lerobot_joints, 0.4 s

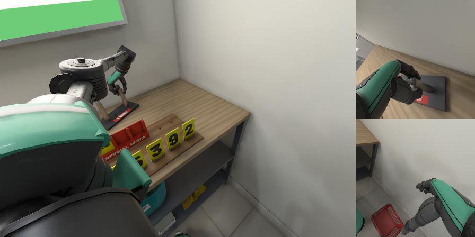R joints 87 113 -19 137 125 -91 28, 249 -292 387, 0 0 -100, 99 17 0, 96, tips 15 -12 123, 21 106 124, 4 106 125, -13 107 122, -28 104 102. L joints 106 74 -112 33 67 -91 102, 311 809 116, 1 0 -100, 78 -62 1, 19, tips 15 -30 124, 24 -64 126, 6 -64 126, -10 -40 66, -21 -39 60. Torso joints 238. Base. Head 48 36. Camera 116 65 478, 46 60 -65, 74 -67 -10
{"right_j1.pos": 86.6, "right_j2.pos": 113.5, "right_j3.pos": -18.8, "right_j4.pos": 136.8, "right_j5.pos": 125.3, "right_j6.pos": -91.0, "right_j7.pos": 27.9, "right_grip.pos": 100, "right_thumb_x.pos": 15.0, "right_thumb_y.pos": -12.0, "right_thumb_z.pos": 123.1, "right_index_x.pos": 21.1, "right_index_y.pos": 105.7, "right_index_z.pos": 124.2, "right_middle_x.pos": 4.0, "right_middle_y.pos": 106.3, "right_middle_z.pos": 125.3, "right_ring_x.pos": -12.5, "right_ring_y.pos": 106.7, "right_ring_z.pos": 121.6, "right_little_x.pos": -28.1, "right_little_y.pos": 104.4, "right_little_z.pos": 102.2, "left_j1.pos": 105.5, "left_j2.pos": 73.9, "left_j3.pos": -112.3, "left_j4.pos": 33.5, "left_j5.pos": 67.5, "left_j6.pos": -90.6, "left_j7.pos": 101.6, "left_grip.pos": 20, "left_thumb_x.pos": 14.8, "left_thumb_y.pos": -29.7, "left_thumb_z.pos": 124.1, "left_index_x.pos": 24.5, "left_index_y.pos": -64.4, "left_index_z.pos": 125.8, "left_middle_x.pos": 6.0, "left_middle_y.pos": -63.6, "left_middle_z.pos": 125.7, "left_ring_x.pos": -9.8, "left_ring_y.pos": -40.2, "left_ring_z.pos": 66.0, "left_little_x.pos": -21.4, "left_little_y.pos": -38.7, "left_little_z.pos": 59.9, "t1.pos": 238.3, "forward.pos": 0.0, "left.pos": 0.0, "turn_left.pos": 0.0, "pan.pos": 47.9, "tilt.pos": 35.9}

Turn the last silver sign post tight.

{"right_j1.pos": 86.6, "right_j2.pos": 113.5, "right_j3.pos": -18.9, "right_j4.pos": 136.8, "right_j5.pos": 125.4, "right_j6.pos": -91.0, "right_j7.pos": 27.8, "right_grip.pos": 100, "right_thumb_x.pos": 14.9, "right_thumb_y.pos": -12.0, "right_thumb_z.pos": 123.1, "right_index_x.pos": 21.1, "right_index_y.pos": 105.6, "right_index_z.pos": 124.3, "right_middle_x.pos": 3.9, "right_middle_y.pos": 106.3, "right_middle_z.pos": 125.3, "right_ring_x.pos": -12.6, "right_ring_y.pos": 106.7, "right_ring_z.pos": 121.6, "right_little_x.pos": -28.2, "right_little_y.pos": 104.3, "right_little_z.pos": 102.2, "left_j1.pos": 105.6, "left_j2.pos": 74.0, "left_j3.pos": -112.3, "left_j4.pos": 33.7, "left_j5.pos": 67.5, "left_j6.pos": -90.7, "left_j7.pos": 101.7, "left_grip.pos": 2, "left_thumb_x.pos": 17.9, "left_thumb_y.pos": -53.7, "left_thumb_z.pos": 114.8, "left_index_x.pos": 21.8, "left_index_y.pos": -53.7, "left_index_z.pos": 121.4, "left_middle_x.pos": 5.5, "left_middle_y.pos": -53.7, "left_middle_z.pos": 120.3, "left_ring_x.pos": -9.8, "left_ring_y.pos": -40.2, "left_ring_z.pos": 63.0, "left_little_x.pos": -20.4, "left_little_y.pos": -38.7, "left_little_z.pos": 56.9, "t1.pos": 238.3, "forward.pos": -0.1, "left.pos": -0.1, "turn_left.pos": 0.0, "pan.pos": 47.8, "tilt.pos": 35.8}
